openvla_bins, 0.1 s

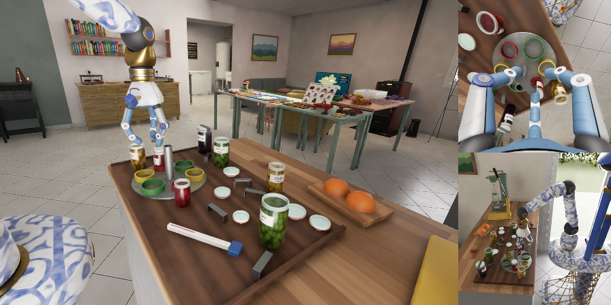R -216 -39 616, -2 93 38, -87 -20 44, 45, tips 0 -33 146, 24 14 145, -27 17 147. Base. Camera 366, 3 -92 -38

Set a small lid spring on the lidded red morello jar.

124 122 144 128 125 127 80 128 127 129 128 128 128 127 129 129 128 128 128
